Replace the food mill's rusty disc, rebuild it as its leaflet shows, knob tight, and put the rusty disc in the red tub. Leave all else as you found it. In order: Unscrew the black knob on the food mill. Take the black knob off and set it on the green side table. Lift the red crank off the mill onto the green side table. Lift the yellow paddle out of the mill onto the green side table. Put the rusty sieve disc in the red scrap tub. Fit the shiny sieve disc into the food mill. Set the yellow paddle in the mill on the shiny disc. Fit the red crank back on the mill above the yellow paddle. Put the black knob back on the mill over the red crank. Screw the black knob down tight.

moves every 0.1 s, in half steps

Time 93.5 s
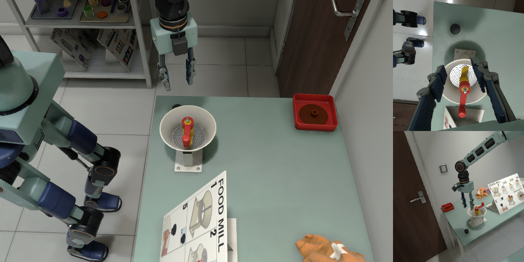C555 R486666411501600499594499535051e418562366

R480534570500466500500e535518511
R484556563500470500500
R488576549502478500500
R491590529502488500500
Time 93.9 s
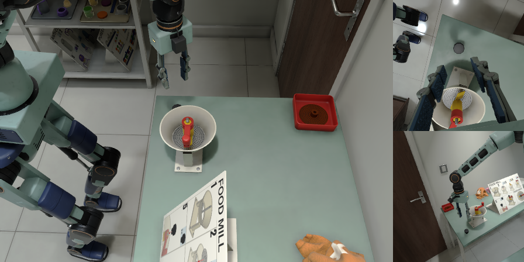C555 R483680424500600499585500553051e427567369

R495596512502494500500
R500592504
R500580502e538538501
R500558500500500498500e526528500
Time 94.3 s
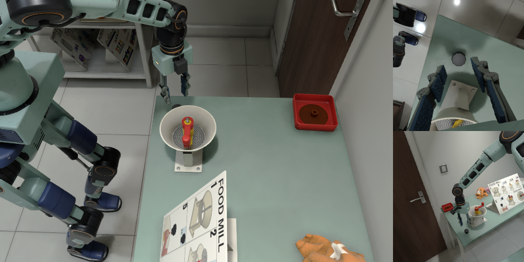C555 R483700425500600500584500554051e438576371

R500536498e514518501
R500516500
hold
hold
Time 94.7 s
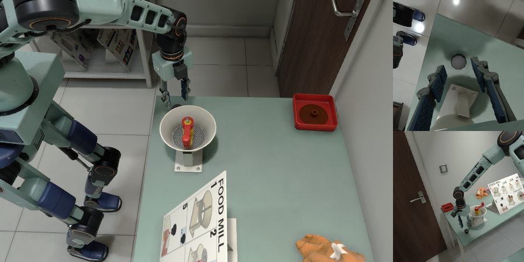C555 R483703425501600499584500555050e440578371

R500514498
R502528498
R502536500
R502536500
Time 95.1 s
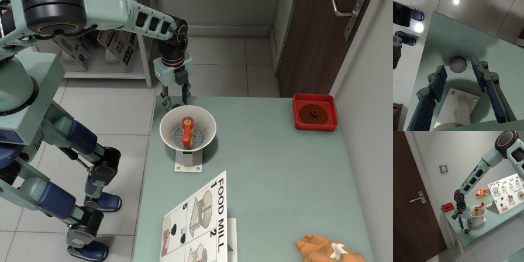C555 R483709424500600499584500555051e442581372

R500530500
R500522500
R500512500
R500504500
